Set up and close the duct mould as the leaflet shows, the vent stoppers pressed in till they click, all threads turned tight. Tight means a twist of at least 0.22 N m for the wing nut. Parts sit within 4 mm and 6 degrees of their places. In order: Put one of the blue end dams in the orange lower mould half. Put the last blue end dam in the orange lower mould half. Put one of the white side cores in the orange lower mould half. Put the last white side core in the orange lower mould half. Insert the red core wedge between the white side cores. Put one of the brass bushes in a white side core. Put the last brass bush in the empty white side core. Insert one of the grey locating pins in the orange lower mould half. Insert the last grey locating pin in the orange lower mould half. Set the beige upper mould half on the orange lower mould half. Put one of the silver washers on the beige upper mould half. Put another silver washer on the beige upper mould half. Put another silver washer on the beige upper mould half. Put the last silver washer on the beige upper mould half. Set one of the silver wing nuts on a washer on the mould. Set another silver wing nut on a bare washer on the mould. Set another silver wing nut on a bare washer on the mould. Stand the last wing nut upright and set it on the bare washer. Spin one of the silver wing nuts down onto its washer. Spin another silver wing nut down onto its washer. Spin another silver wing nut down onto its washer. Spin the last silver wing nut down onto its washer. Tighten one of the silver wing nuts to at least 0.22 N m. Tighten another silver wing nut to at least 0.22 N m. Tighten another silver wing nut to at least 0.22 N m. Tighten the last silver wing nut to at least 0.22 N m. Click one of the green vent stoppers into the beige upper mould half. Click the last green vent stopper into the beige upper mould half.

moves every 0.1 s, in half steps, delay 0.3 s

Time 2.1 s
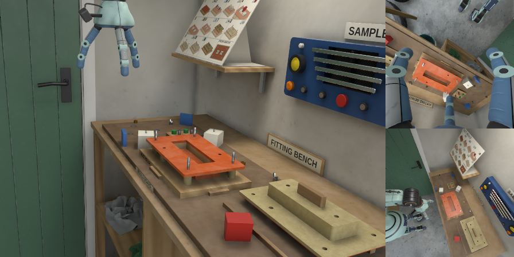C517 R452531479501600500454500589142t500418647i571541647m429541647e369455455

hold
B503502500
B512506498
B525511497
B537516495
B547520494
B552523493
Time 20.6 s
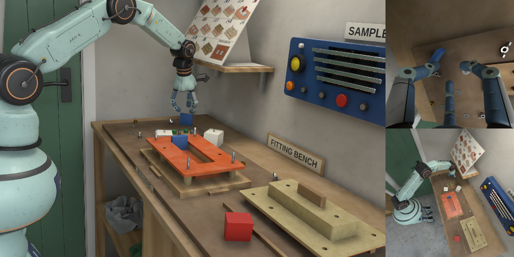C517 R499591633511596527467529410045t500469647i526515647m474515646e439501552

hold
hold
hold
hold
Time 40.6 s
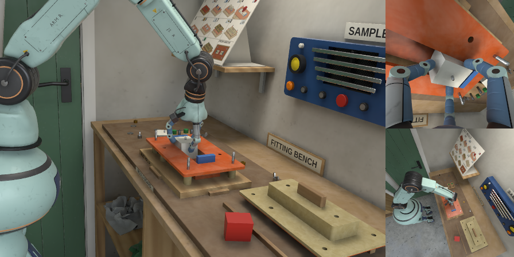C517 R499594528490597523459475588064t500460646i535520646m465519646e443474504

Rt500500501
hold
hold
R498478500t500496500i503502500m497502500
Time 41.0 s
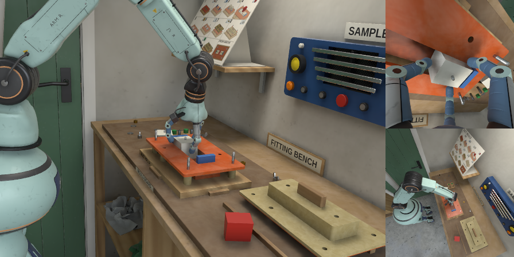C517 R499594528490597523459475588076t500454646i540523646m460523646e443475504

R497454504498504500500
R490440525493522503500
R478444547489542506500
R472470564485560508500
R466498572483568507500
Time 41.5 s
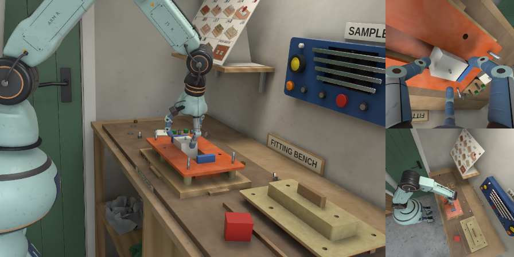C517 R498586530490597521465476591082t500451646i543524646m458524646e438471505

R465512578483572505500
R465514578483574503500
R466514576485574504500
R466514576486572502500
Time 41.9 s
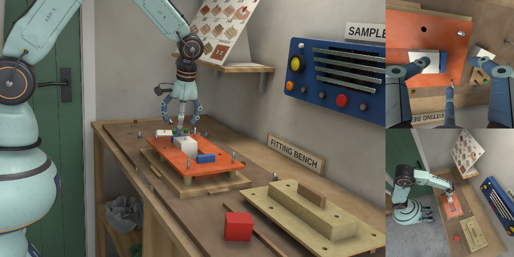C517 R492584545494599513513488598083t500450646i543524646m457525646e432468511

R464514575486572500500
R466516572488570498500
R475518553492554497500
R487518530496532497500
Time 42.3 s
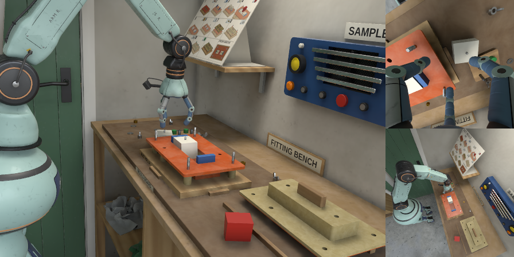C517 R484587561498600504562498578083t500450646i543524646m457525646e430470520

R494512513498514500500
R497504504500504500500
hold
hold
